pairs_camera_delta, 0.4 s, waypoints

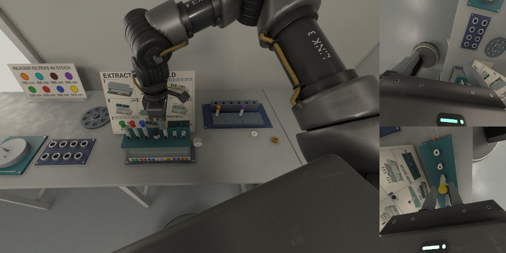R -97 -15 525, 0 61 79, 2 79 -61, 30. L -525 56 263, 1 62 79, 3 -78 62, 110. Base. Head -21 52. Camera 622, 0 -62 -79

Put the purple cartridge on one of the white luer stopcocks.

R: position x=+39 y=-41 z=-16 grip=+3 | L: position x=+0 y=+0 z=+0 | base forward=+0 left=+0 turn_left=+0.0 | head pan=+0.1 tilt=+0.0
